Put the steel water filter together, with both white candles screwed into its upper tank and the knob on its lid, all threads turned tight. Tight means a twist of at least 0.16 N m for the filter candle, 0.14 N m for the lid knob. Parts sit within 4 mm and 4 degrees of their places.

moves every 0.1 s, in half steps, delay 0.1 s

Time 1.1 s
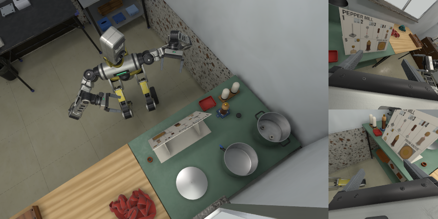C566 R394821409586552499514476404110e301849408 L482788445482549414405470502110e508822527

hold
R500498500 L500498500
R500490500e500490500 L500490500e500490500
R500480500e500480500 L500480500e500480500
R500470500e500470500 L500470500e501470498
R500462500e500462500 L500462500e500462500
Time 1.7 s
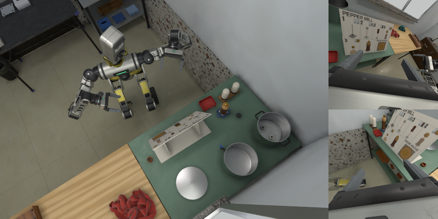C566 R394818409586552499514476404110e302845408 L482785445482549414405470502110e508818527

R500452500e501454498 L500454500e498452503
R500448500e502452497 L500448500e496446507
R500454500e501456498 L500454500e497452505
R500460500e500460500 L500460500e500460500
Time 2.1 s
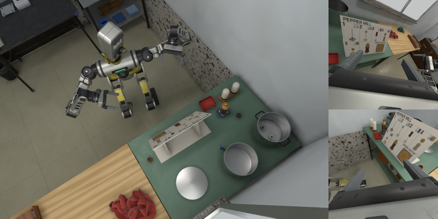C566 R394808409586551499513476404110e302835407 L482775445483549414405470502110e508808528

R500462500e500460500 L500460500e501462498
R500462500e500462500 L500462500e500462500
R500464500e500464500 L500464500e500464500
R500462500e500464500 L500462500e500464500
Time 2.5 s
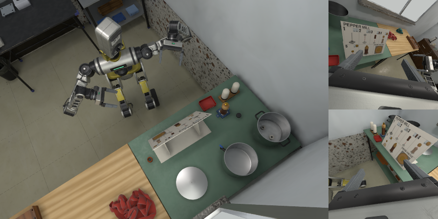C566 R394800409586552499514476404110e302827407 L482767445482549414405470502110e508799528

R500462500e500464500 L500464500e500462500
R500462500e499462502 L500462500e500462500
R500460500e499460502 L500460500e501460498
R500456500e499456502 L500456500e501458498
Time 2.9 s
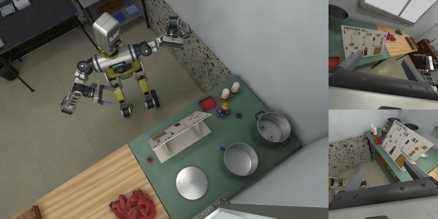C566 R394791409586552499514476404110e302818407 L482758445482549414405470502110e508791528

R500452500e501452498 L500452500e499452502
R500456500e500456500 L500456500e499456502
R500460500e500458500 L500458500e501458498
R500460500e500460500 L500460500e501460498
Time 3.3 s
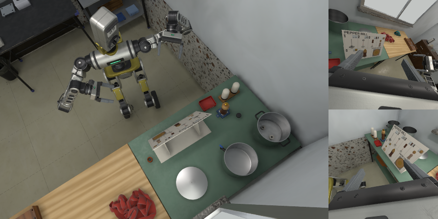C566 R394782409586552499514476404110e302809407 L482749445482549414405470502110e508781528

R500460500e500460500 L500460500e500460500
R500460500e500460500 L500460500e500460500
R500460500e500460500 L500460500e500460500
R500460500e500460500 L500462500e501462498
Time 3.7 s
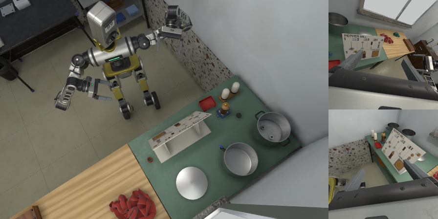C566 R394773409586552499514476404110e302800407 L482740445482549415405470502110e508773528

R500460500e500460500 L500460500e500460500
R500462500e500462500 L500462500e500462500
R500466500e499464502 L500464500e501466498
R500472500e495468504 L500472500e505476492
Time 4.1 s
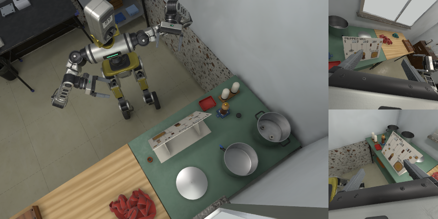C566 R394765409586552499514476404110e302792407 L482732445482549414405470502110e508765528

R500482500e495478504 L500482500e504486491
R500492500 L500492500
hold
hold
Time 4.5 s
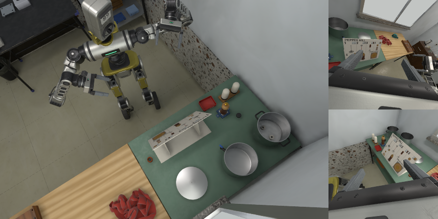C566 R394762409586552499514476404110e301789408 L482729445482549414405470502110e508763527

hold
hold
L481516492506514513500
L461534486513530528500
L443552484516544541500
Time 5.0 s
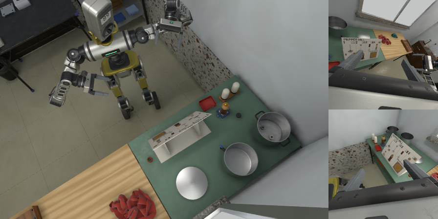C566 R394762409586552499513476404110e301789408 L479731445473550417407463508110e509765526

L430562490516550551500e511572462
L425564498515554560500e506606439
L425562506513554564500e493628433
L426560511508550568500e471646445
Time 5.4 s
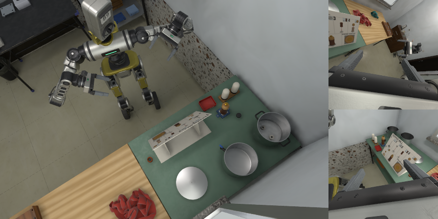C566 R394762409586552499514476404110e301789408 L464744443428538441437429532110e509786515

L429558518506544568500e445656459
L432554523503538572500e420658476
L439554524502536573500
L443556525501530575500
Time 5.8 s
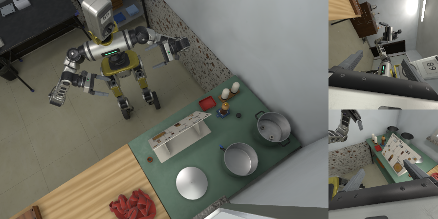C566 R394762409586552499514476404110e301789408 L449756447405494469492409541110e493819509

L446558527500524577500
L450560532501516575500
L455564533503510576500
L460568531505504573500
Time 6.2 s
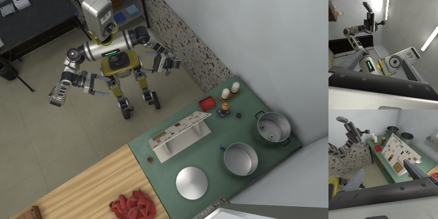C566 R394762409586552499514476404110e301789408 L438769453420443483548421538110e456840522

L464570529508498568500
L471562526508496553500
L480548520507496536500
L491526511505498518500
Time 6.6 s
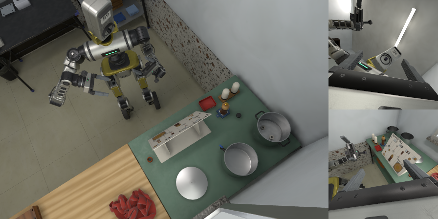C566 R394761409586552499514476404110e301789408 L431783459454414479578449536110e426837537

hold
L500502500500500500500
hold
hold
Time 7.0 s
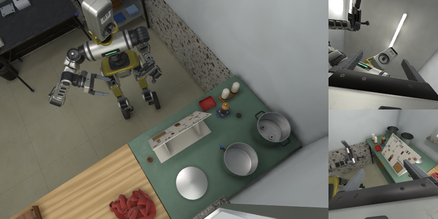C566 R394762409586552499514476404110e301789408 L431785460459412477581453536110e424836538

B500500506
B500500517
B500500530
B500500541
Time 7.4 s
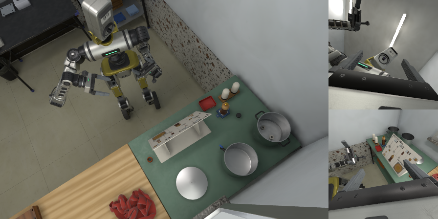C566 R397762409586552502517476404110e306789404 L432785461459412476579452538110e422836540

R503500499 B500500551
B500500560
R502500501 B500500568
B500500573
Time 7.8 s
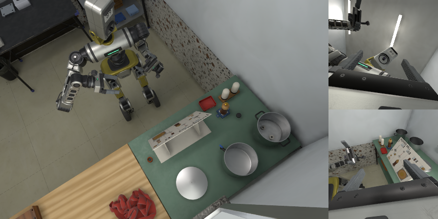C566 R412762413584552516532476408110e324789393 L438785470463412469572452550110e415836547

B500500577
B500500578
B500500578
B500500575
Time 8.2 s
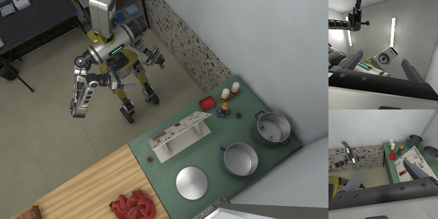C566 R432762423578552535552476418110e350789383 L444785484471412462559452565110e404836554

L499500502 B500500571
B500500564
B500500556
B500500547
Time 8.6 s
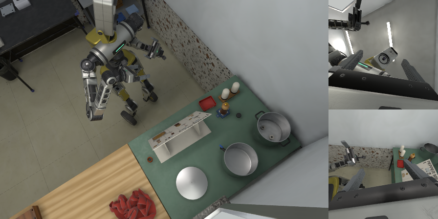C566 R447762435570552550567476430110e374789379 L446785497480412457544452576110e393836557

B500500536
L501498498 B500500524
R498500499 B500500512
L499500497 B503500507
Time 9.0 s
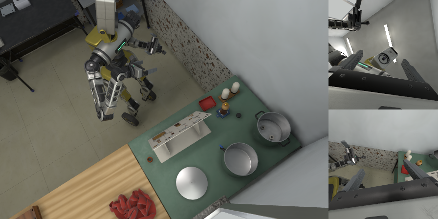C566 R453762442565552556574476437110e384789379 L446785504484412455537452580110e389836558

R499500497 B511500511
B521500522
R506502499 B532501534
B541502545
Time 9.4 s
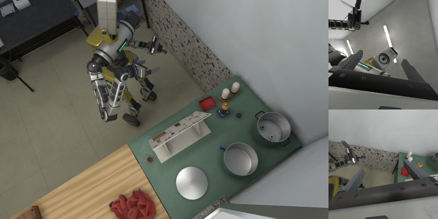C566 R460761442562551559577476440110e398789376 L451785503486412454533452582110e392836554

L503500502 B549503553
B556503561
B561503567
B565504572
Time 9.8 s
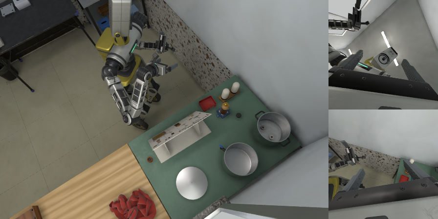C566 R489761446551552569585476454110e441789370 L469785506494412453519452586110e404836545

R502500501 B568505574
B569505575
B569505575
B567505573
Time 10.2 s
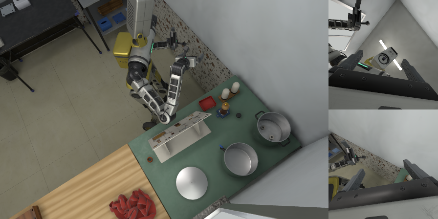C566 R525762459535552578594476474110e495789375 L493785512505412452500452588110e420836537

B563504569
B557503563
B551503556
B544502548
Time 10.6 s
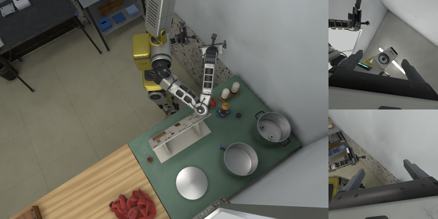C566 R555762477518552584597476493110e540789388 L512785523514412454482452586110e435836533

B535501539
B525501529
B515500517
R497498498 L497500498 B506500507
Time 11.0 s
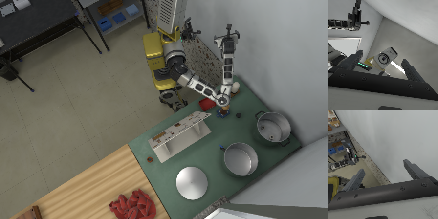C566 R569762489509552585597476504110e560789397 L521785531519412456473452584110e443836532

hold
hold
hold
L502500501
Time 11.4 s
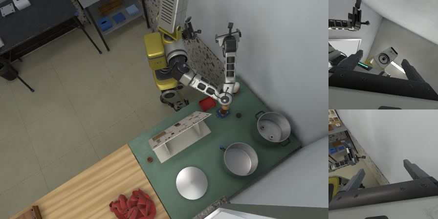C566 R569761490509552585597476504110e560789397 L521785531519412456472452584110e443836532

hold
hold
R503468499496508507500
R508434496490518515460
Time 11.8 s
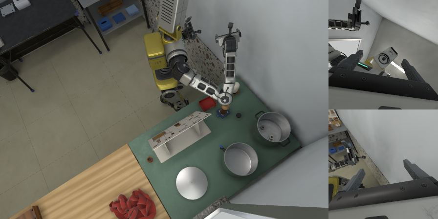C566 R569759489510553584598478502110e561786398 L522785531519412456472452584110e443836532

R519408489486530522460
R533404479481540528460
R557422464480548530466
R577450448481554533500e491412499
